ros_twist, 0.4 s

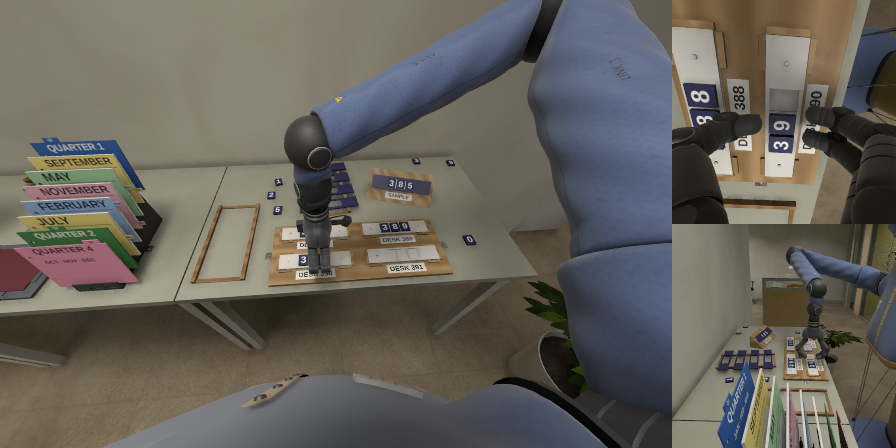R 486 51 44, -1 0 -100, -100 -9 1, 46, tips 0 -36 158, 15 33 159, -15 33 160. Base. Head 1 50. Camera 133 -1 606, 64 1 -76, 1 -100 0

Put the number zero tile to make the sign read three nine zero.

twist: {linear: {x: 0.037, y: -0.210, z: 0.032}, angular: {x: 0.00, y: 0.00, z: 0.00}}
gripper: {position: 0.048}
thumb: {thumb_x: 0.000, thumb_y: 0.000, thumb_z: 0.000}
index: {index_x: 0.000, index_y: 0.002, index_z: 0.003}
middle: {middle_x: 0.000, middle_y: 0.000, middle_z: 0.000}
cmd_vel: {linear: {x: 0.000, y: 0.000}, angular: {z: 0.000}}
head: {pan: 0.00, tilt: 0.00}
